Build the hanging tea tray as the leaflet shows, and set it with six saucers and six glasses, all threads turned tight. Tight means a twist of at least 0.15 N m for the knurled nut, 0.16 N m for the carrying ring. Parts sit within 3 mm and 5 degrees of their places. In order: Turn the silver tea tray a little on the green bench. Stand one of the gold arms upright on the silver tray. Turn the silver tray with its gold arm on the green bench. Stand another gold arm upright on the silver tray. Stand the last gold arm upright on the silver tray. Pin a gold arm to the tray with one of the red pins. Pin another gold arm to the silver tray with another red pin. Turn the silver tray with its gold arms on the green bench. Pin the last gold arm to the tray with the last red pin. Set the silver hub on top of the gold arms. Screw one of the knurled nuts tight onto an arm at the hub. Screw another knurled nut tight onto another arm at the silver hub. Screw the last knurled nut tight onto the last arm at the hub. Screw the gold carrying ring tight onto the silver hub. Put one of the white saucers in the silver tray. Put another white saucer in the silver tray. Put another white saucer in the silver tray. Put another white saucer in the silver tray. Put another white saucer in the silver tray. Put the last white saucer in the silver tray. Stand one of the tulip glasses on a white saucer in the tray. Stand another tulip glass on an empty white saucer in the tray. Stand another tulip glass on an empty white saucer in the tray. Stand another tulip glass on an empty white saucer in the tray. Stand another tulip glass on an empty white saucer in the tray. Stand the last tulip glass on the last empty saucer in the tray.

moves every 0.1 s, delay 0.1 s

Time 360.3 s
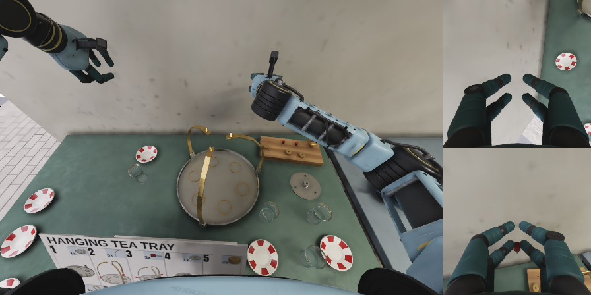C552 R537576372515534593599501484005t519489631i519511631m481512632r481488632e594576287 L419557357499576565500565424017t519517631i519483631m481483631r481517631e384552264 E500552

B500562501
B500565501
B500567501
B500569501
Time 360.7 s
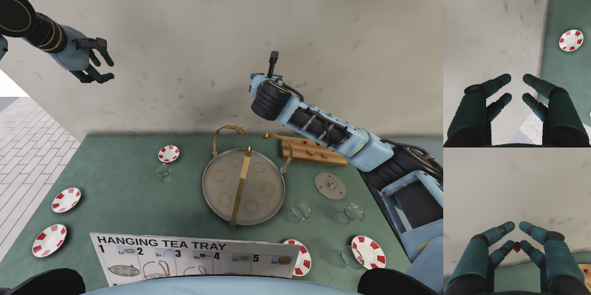C552 R537576372515534593599500484005t519489631i519511631m481512632r481488632e594576287 L419558357499576565500565424017t519517631i519483631m481483631r481517631e384552264 E500552

B500569501
B500569501
B500568501
B499566501
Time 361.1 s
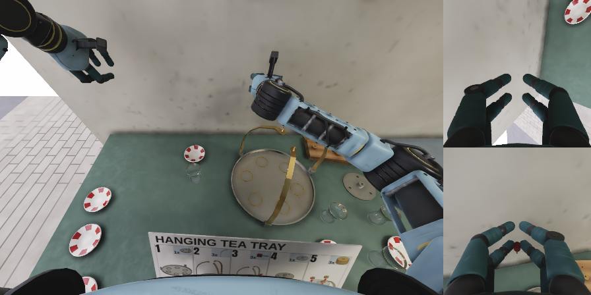C552 R537576372515534593599500484005t519489631i519511631m481512632r481488632e595576287 L420558357499576565500565424017t519517631i519483631m481483631r481517631e385552264 E500552

B499564501
B500561501
B500557501
B500552501
